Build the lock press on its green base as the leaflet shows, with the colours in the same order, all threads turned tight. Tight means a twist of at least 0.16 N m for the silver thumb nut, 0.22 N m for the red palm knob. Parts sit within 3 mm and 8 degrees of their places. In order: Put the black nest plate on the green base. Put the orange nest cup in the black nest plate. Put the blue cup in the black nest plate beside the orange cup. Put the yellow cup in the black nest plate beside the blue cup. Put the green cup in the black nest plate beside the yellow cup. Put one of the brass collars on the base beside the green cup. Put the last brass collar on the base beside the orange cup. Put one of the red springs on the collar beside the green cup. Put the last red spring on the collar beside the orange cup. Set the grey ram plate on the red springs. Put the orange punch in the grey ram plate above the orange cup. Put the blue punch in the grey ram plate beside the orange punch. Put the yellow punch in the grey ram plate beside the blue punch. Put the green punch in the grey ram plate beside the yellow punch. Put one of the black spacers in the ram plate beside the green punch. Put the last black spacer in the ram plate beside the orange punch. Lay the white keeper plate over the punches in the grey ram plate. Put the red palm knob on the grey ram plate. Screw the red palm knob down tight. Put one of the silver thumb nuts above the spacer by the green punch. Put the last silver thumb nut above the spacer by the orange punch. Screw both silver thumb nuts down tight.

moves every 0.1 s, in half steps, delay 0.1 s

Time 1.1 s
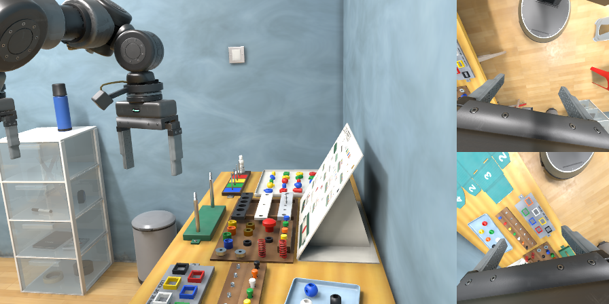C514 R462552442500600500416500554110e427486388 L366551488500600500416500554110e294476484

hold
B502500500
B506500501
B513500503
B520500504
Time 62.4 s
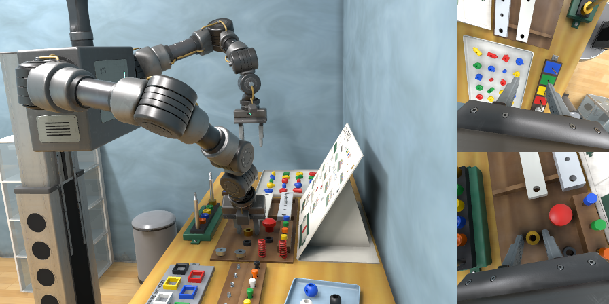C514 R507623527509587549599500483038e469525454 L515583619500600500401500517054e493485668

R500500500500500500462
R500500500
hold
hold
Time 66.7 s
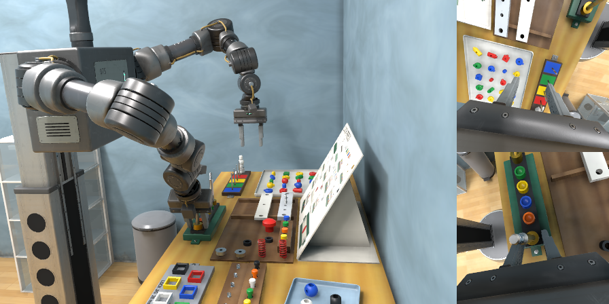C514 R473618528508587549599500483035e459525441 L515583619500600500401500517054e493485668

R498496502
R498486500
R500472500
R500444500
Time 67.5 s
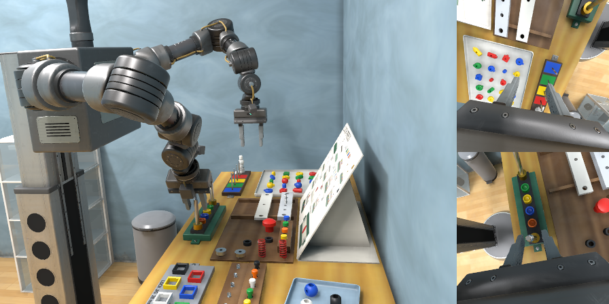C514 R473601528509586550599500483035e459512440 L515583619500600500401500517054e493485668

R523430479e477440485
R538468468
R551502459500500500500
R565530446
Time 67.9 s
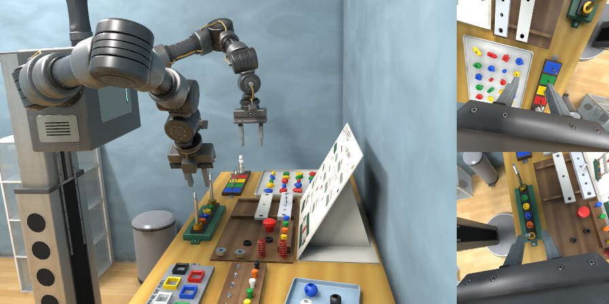C514 R477586525509587549598500483035e454499437 L515583619500600500401500517054e493485668

R574544438500500500497
R576550436
R576552436e506526502
R576552434e512524509
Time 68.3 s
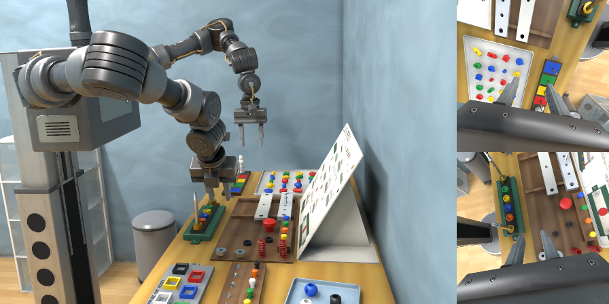C514 R492594512508586550599501483032e452504434 L515583619500600500401500517054e493485668

R576550436e517522513
R572546440e519528517
R561542448
R546530463
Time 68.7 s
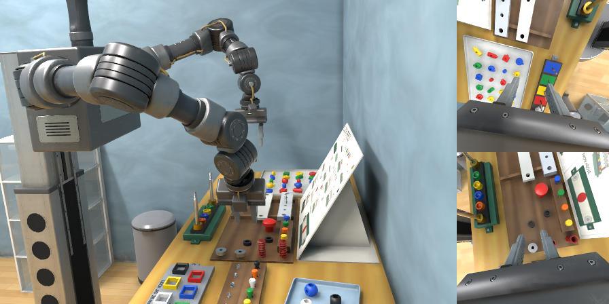C514 R507605499508586550599500483032e456510437 L515583619500600500401500517054e493485668

R529518476
R513508491
hold
hold
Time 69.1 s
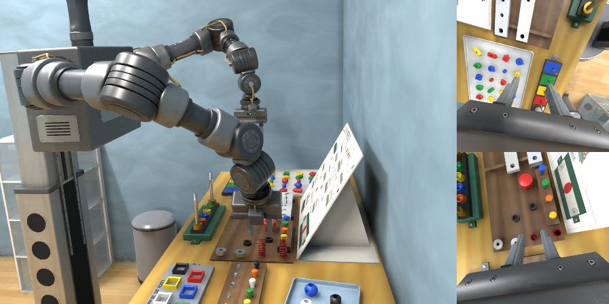C514 R514610493508586550599500483032e458513439 L515583619500600500401500517054e493485668

R500498500
hold
hold
R500508500
R500518500
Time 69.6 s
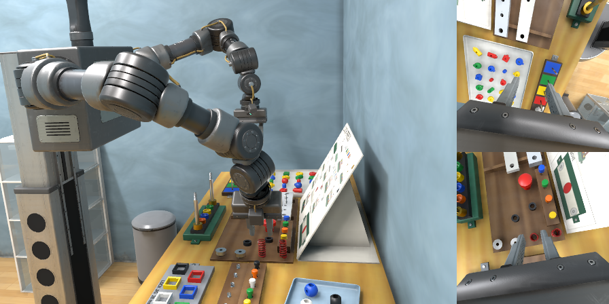C514 R514609493509587549599500483032e458513439 L515583619500600500401500517054e493485668

R500532502
R500540502
R500536502
R500524502
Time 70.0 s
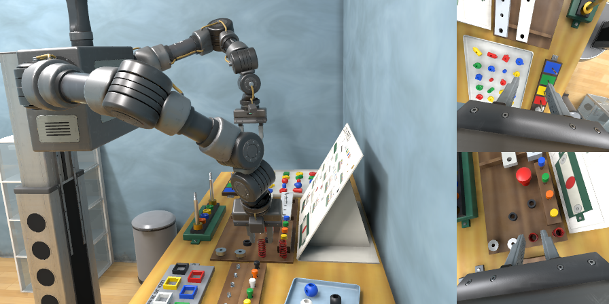C514 R514615493509587549599500483032e459517441 L515583619500600500401500517054e493485668

hold
R498502500
hold
R500500500500500500468
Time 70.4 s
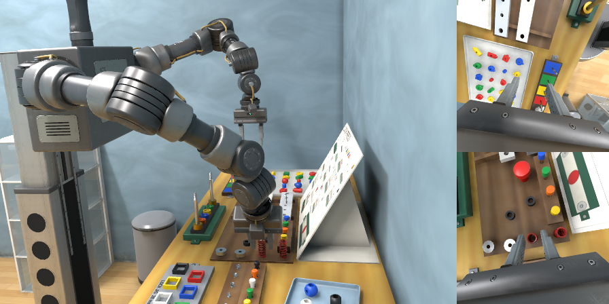C514 R514619493509587549599500483032e460520441 L515583619500600500401500517054e493485668

hold
hold
hold
hold
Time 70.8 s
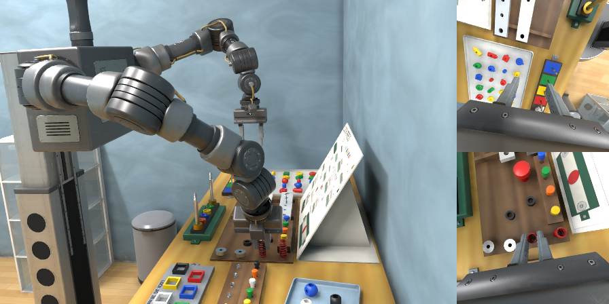C514 R514619493509587549599500483017e460520441 L515583619500600500401500517054e493485668

hold
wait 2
R500486500
R498472500
R498460504
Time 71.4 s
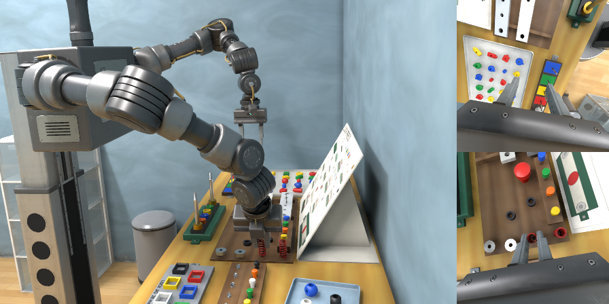C514 R514617493509587549599500483017e460519441 L515583619500600500401500517054e493485668

R495458512
R486460537
R474464563
R463464586
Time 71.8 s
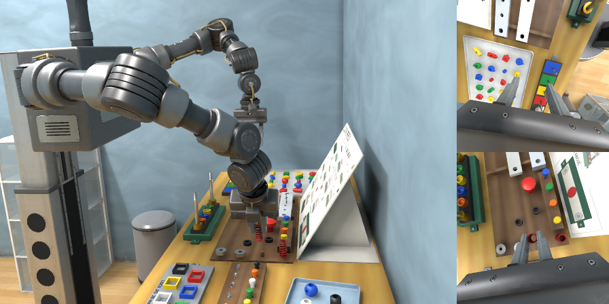C514 R512609499509587549598500483017e459514440 L515583618500600500401500517054e493485668

R458462598e515476517
R456462604
R458462604
R456464604
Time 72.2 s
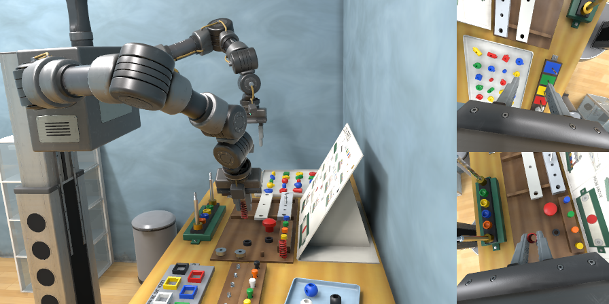C514 R504601519509587549598500483017e461509443 L515583619500600500401500517054e493485668

R456462604
R456462604
R458460604e538474566
R458462604e540470576
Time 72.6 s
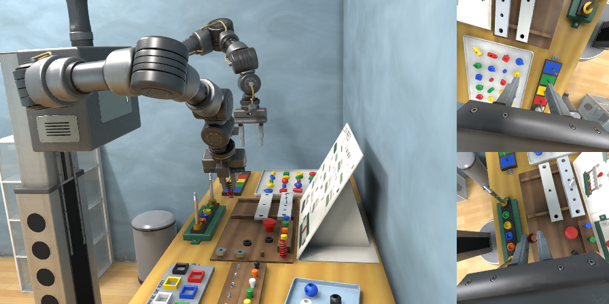C514 R495593541509587549598500483017e468506452 L515583618500600500401500517054e493485668

R456464602
R456462602
R458464598
R465470586
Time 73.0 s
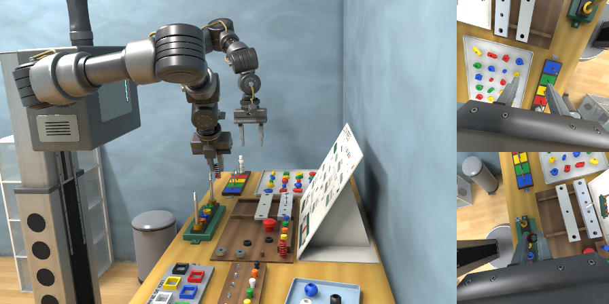C514 R486585562509587549599500483017e476500469 L515583619500600500401500517054e494485668

R470480570
R481498543
R491512521
R496512506
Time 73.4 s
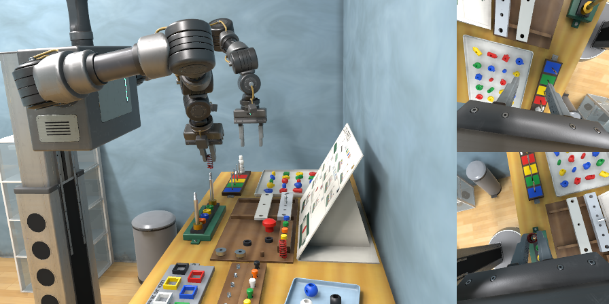C514 R481583575509587549599500483017e480497484 L515583619500600500401500517054e494485668

hold
R500500500
hold
hold
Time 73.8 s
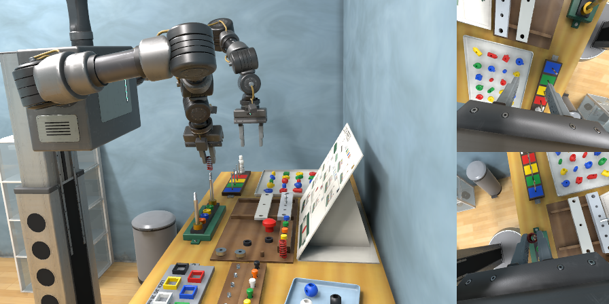C514 R481584576509587549599500483017e480499485 L515583619500600500401500517054e494485668

R500508500
R502518500
R500528500e504518508
R500538500
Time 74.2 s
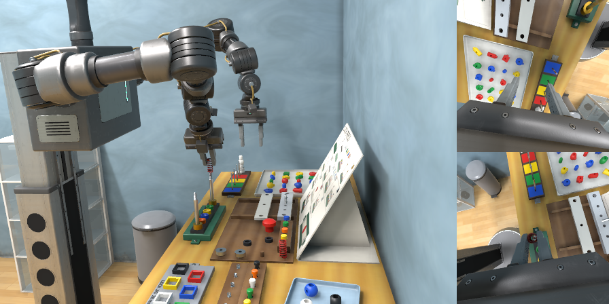C514 R481586576509587549599500483017e481501485 L515583619500600500401500517054e493485668

R500552500
R500566500
R500576498
R500576500
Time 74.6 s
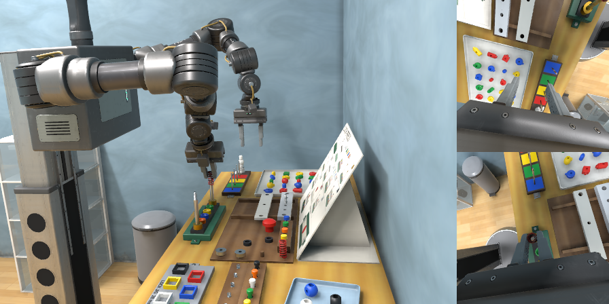C514 R481598576509587549599500483017e482509486 L515583619500600500401500517054e494485668

R500558500
R500536502
R500514500
hold
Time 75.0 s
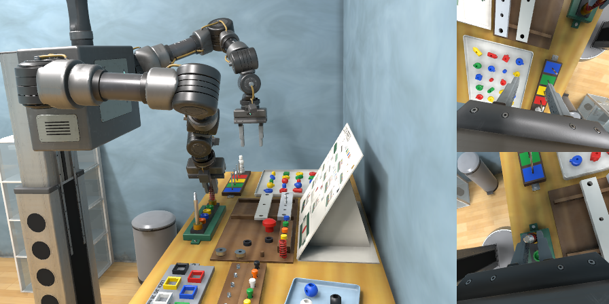C514 R481609576509587549599500483017e481520486 L515583619500600500401500517054e494485668

R500500500
hold
R500500500500500500511
hold
hold
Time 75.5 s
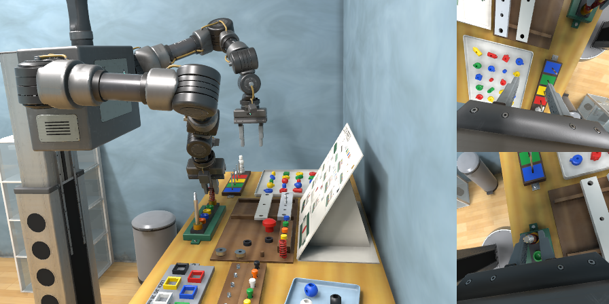C514 R481609576509587549599500483028e481520486 L515583619500600500401500517054e494485668

hold
R500496500
R500486500
R500468500e502466504
R498440500
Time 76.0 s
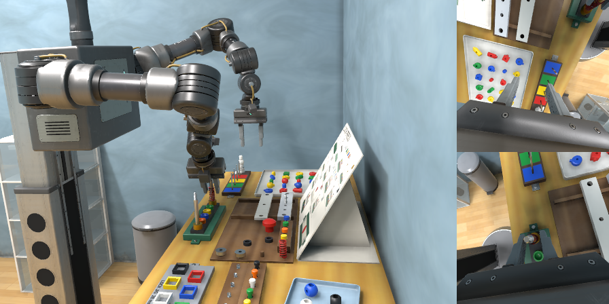C514 R481608576509587549599500483028e482520486 L515583619500600500401500517054e494485668

R498416498
R505408490
R513414477
R525446455
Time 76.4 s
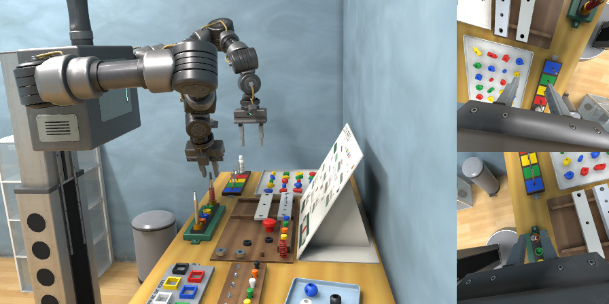C514 R481593575509587549599500483028e481506485 L515583619500600500401500517054e494485668

R536480436
R547508419
R554524407e472512424
R554534401
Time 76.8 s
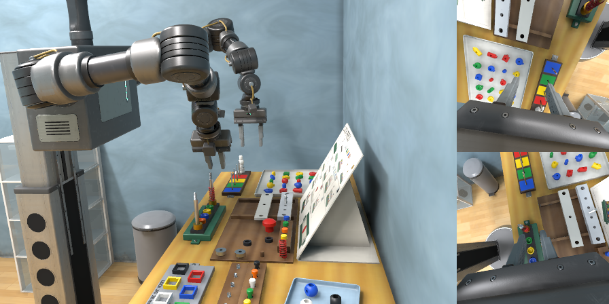C514 R488586563509587549599500483028e477501472 L515583619500600500401500517054e494485668

R554532403
R554532401
R556532401
R554532403
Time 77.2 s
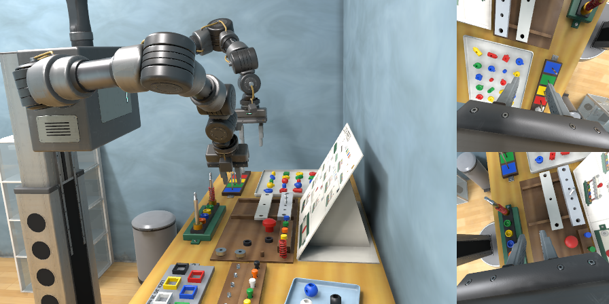C514 R500593542509586549599500483028e470505456 L515583619500600500401500517054e493485668

R556532401498502500503
R554532401
R556532401
R554534401
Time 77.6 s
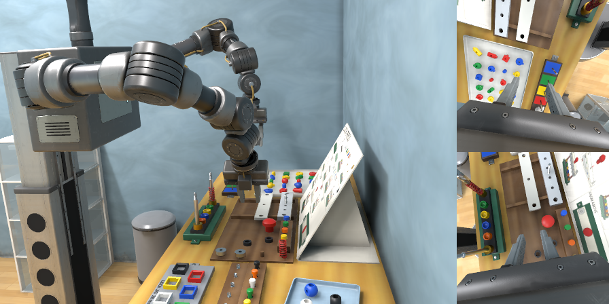C514 R511600521509587549598500482031e465509448 L515583619500600500401500517054e493485668

R556532403e498516494
R551530409e502516502
R547526417e508516506
R534520440
